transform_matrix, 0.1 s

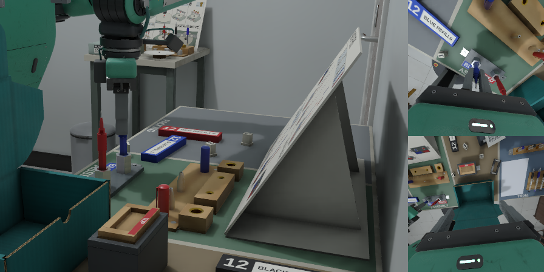R 442 -409 1140, 0 0 -100, 0 -100 0, 110. L 396 -72 912, 0 0 -100, 38 -92 0, 14. Camera 737 -879 1156, -22 93 -28, 97 25 4
right matrix: 1.000 0.000 -0.002 0.442 0.000 -1.000 0.002 -0.409 -0.002 -0.002 -1.000 1.140; gripper: 0.110
left matrix: 0.924 0.383 -0.001 0.396 0.383 -0.924 0.000 -0.072 -0.001 -0.001 -1.000 0.912; gripper: 0.014

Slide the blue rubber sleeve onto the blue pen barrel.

right matrix: 1.000 0.000 -0.001 0.442 0.000 -1.000 0.001 -0.409 -0.001 -0.001 -1.000 1.140
left matrix: 0.924 0.383 -0.001 0.395 0.383 -0.924 0.000 -0.072 -0.001 -0.001 -1.000 0.911; gripper: 0.026
